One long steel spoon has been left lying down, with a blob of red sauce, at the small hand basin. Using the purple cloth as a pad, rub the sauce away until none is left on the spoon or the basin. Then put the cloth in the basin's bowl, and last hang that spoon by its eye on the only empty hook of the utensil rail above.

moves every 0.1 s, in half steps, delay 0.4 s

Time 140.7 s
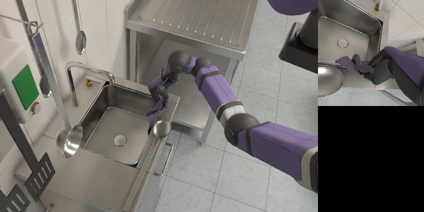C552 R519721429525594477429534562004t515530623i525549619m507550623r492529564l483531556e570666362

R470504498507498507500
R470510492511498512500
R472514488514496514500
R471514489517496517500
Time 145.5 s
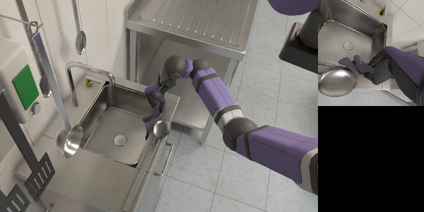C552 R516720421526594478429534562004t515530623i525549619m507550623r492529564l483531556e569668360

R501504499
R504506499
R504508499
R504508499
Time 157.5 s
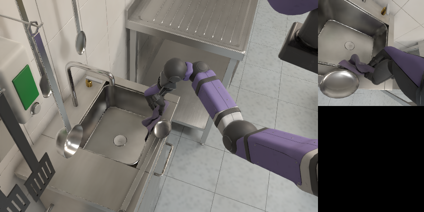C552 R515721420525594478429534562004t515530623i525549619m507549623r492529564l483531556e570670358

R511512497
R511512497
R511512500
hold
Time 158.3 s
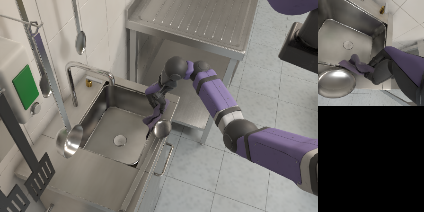C552 R516721422525594478429534562004t515530623i525549619m507549623r492529564l483531556e570669359

R510512496
R511512497m497480488
R510514499
R510514499
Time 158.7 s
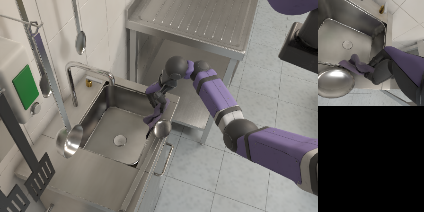C552 R516721422525594478429534562004t515530623i525549619m507549623r492529564l483531556e570669359

R511514497
R511512500
R513512502
R513514505
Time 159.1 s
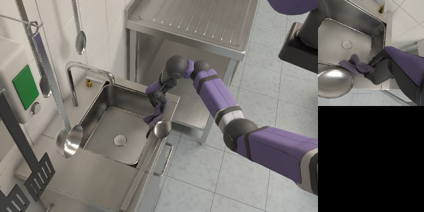C552 R517721423525594478429534562003t515530623i525549619m506549623r492529564l483531556e570669359

R513514505
R511512503
R513512502
R514514503
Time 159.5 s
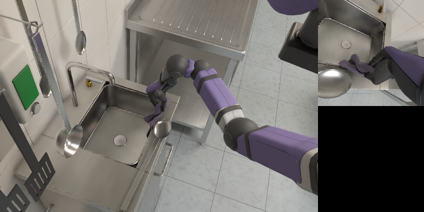C552 R517721424525594478429534562003t515530623i525549619m506549623r492529564l483531556e570669360

R514514506
R513512505
R514512503
R513512502
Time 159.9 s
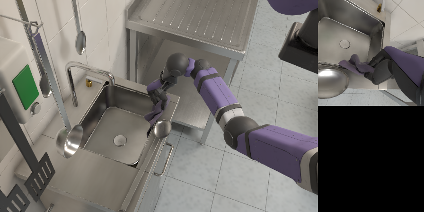C552 R518721426525594478429534562003t515530623i525549619m506549623r492529564l483531556e570668360

R513514502
R511514500
R511514500
R511514500
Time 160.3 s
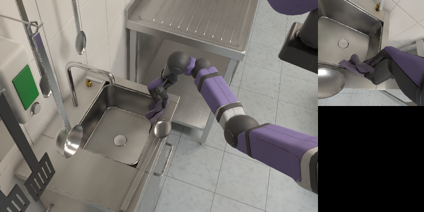C552 R518721428525594478429534562003t515530623i525549619m506549623r492529564l483531556e570667361

R511514500
R511514500
R511514500
R513514502
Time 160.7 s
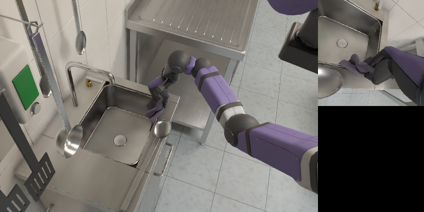C552 R519721429525594478429534562003t515530623i525549619m506549623r492529564l483531556e570667362

R513514502
R511514500
R511514497
R511514497
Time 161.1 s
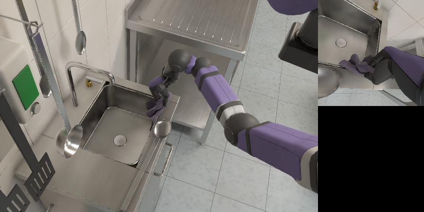C552 R519721431525594478429534562003t515530623i525549619m506549623r492529564l483531556e570666362

hold
hold
hold
hold
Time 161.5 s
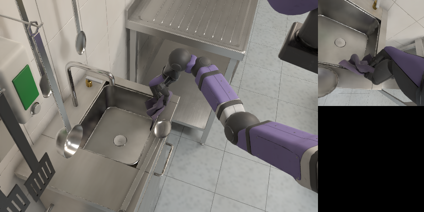C552 R520721432525594478429534562003t515530623i525549619m506549623r492529564l483531556e571666363

R494500494
R485502490501500501500
R475508485504498507500
R471514481508498511500
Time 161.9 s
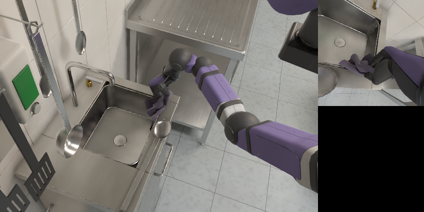C552 R520721432525594478429534562003t515530623i525549619m506549623r492529564l483531556e571666363

R468516481512498516500
R467520477515496519500
R472516482514496514500
R479510490510498510500
